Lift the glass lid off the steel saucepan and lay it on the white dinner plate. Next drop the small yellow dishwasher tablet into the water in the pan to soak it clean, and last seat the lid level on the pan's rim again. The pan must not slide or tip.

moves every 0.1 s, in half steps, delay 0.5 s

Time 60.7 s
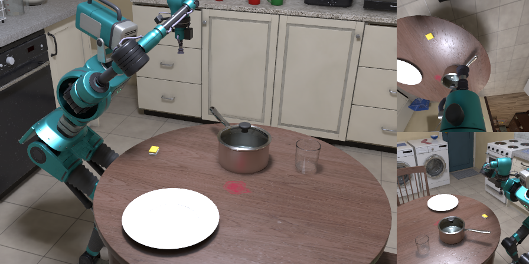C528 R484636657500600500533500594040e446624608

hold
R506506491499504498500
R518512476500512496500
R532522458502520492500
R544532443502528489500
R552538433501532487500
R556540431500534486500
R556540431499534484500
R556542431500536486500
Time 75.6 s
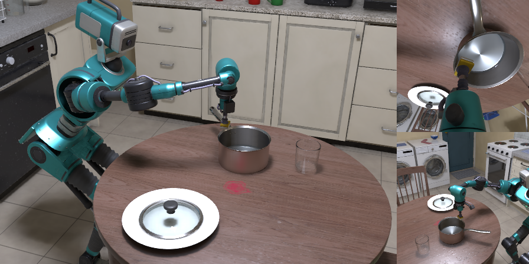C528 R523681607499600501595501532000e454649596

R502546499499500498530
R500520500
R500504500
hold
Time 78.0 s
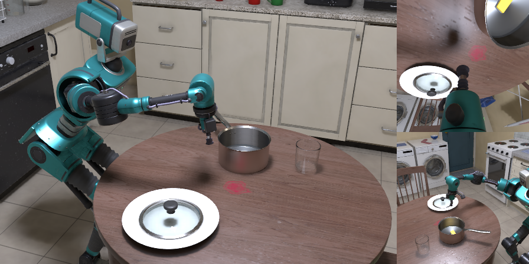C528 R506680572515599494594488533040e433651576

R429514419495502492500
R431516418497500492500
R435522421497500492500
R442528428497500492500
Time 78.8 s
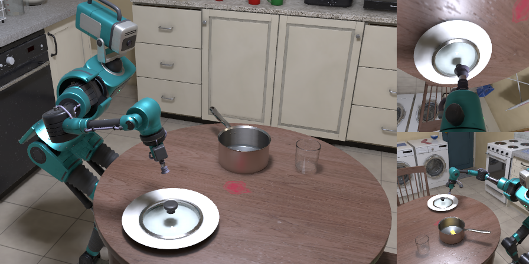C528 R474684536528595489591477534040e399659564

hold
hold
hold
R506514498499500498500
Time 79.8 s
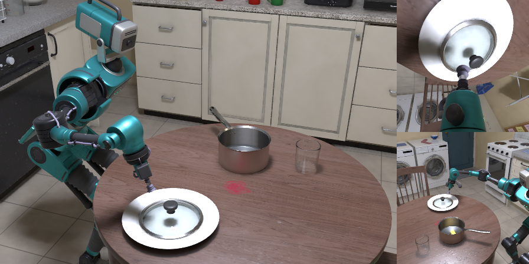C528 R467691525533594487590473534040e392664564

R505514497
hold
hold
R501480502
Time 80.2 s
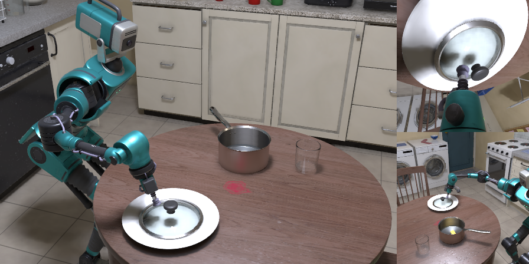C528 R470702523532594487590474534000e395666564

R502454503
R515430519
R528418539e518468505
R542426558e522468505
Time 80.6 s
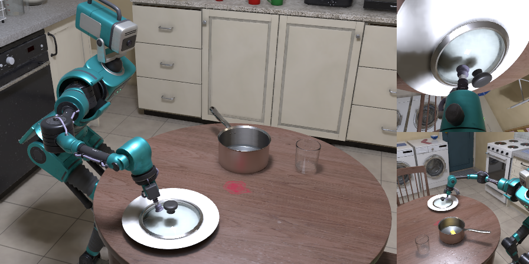C528 R471705523533594487590473534000e396667564

R551440572e528472506
R555456579e535476506
R556462583e540478507
R558468586e543474511
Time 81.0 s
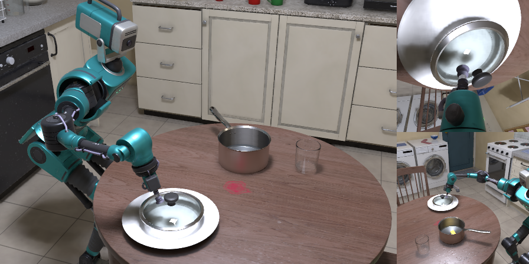C528 R473696525532594487590474534000e397665564

R560474585
R560478585
R561482587
R561484587
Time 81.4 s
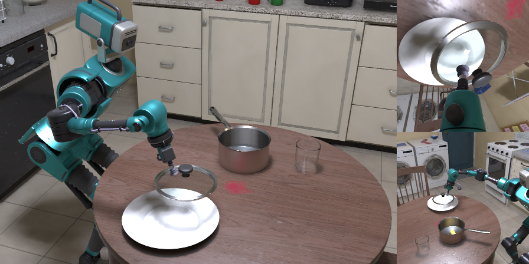C528 R483683540532594487590474534000e404658565

R561488587
R561490587
R561494587
R559496588e563484543
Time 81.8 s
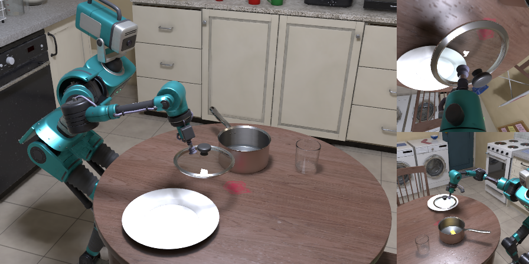C528 R497678559532594487590474534000e414653568

R558500586e562482548
R557506582
R553510575
R537516554
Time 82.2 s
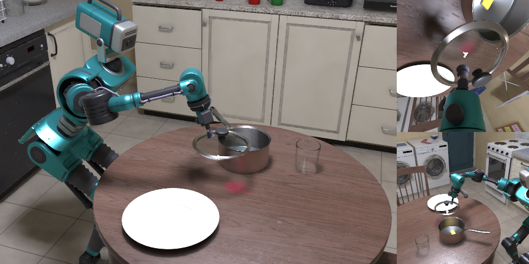C528 R510675578532594487590474534000e429649574

R522520534
R509512513
R502502503
hold
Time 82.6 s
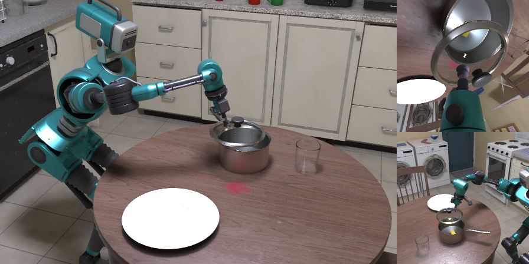C528 R524676597532594487590474534000e443646585

hold
hold
R498518501
R497534499
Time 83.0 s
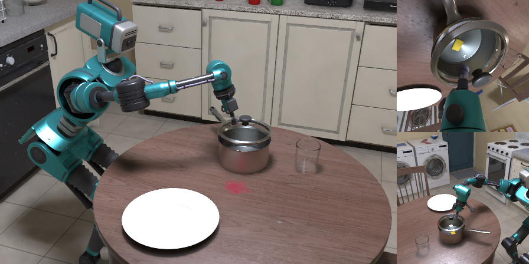C528 R529679606532594487590474534000e449647590

R499532498
R500520500500500500530
R498510501
hold
R500504500
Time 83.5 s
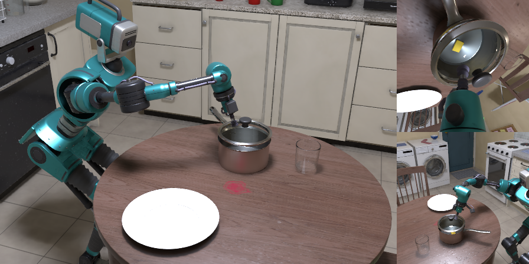C528 R529682606532594487590474534000e449648590

hold
hold
R495484503
R489466505
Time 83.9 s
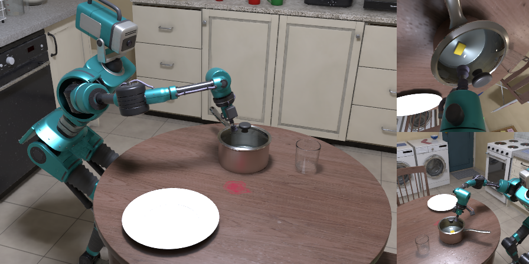C528 R529686606532594487590474534040e449650589

R481446507
R477430508
R473426510
R474430512
R482444509
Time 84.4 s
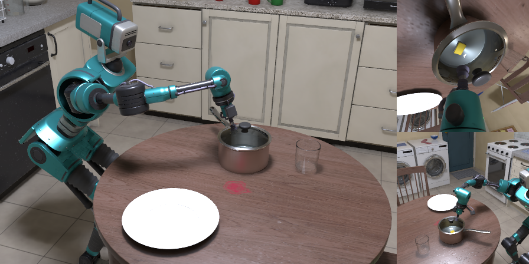C528 R528684606532594487590474534040e448650589

R487460506
R494480502
R498494501
hold
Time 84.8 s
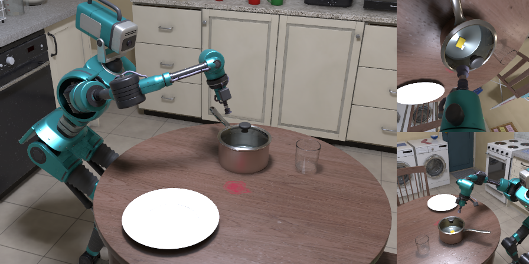C528 R523669608533594487590473534040e445643589

R500500500
hold
hold
hold
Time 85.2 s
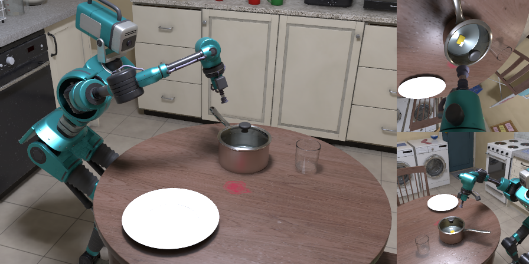C528 R521662609532594487590474534040e444639590

hold
hold
hold
hold
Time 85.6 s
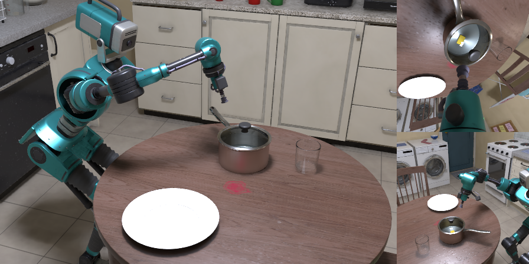C528 R521662609532594487590474534040e444639590

hold
hold
hold
hold
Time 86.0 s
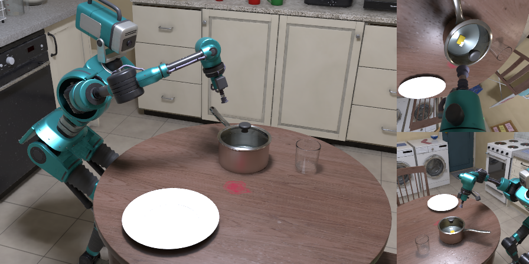C528 R521662609532594487590474534040e444639590

done
